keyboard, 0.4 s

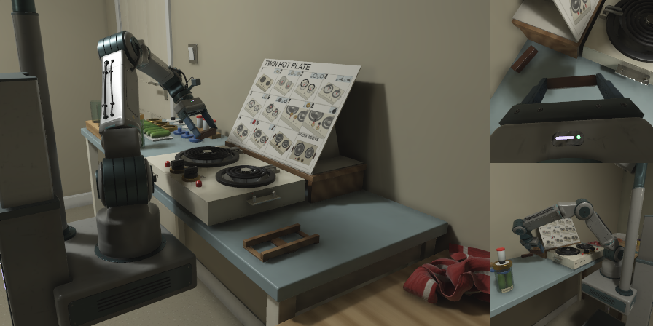R -136 313 1412, 57 76 -31, -48 0 -88, 95. Base. Camera 412, 0 29 96, 100 0 0

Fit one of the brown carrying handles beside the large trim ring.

> a35 s88 e20 x10
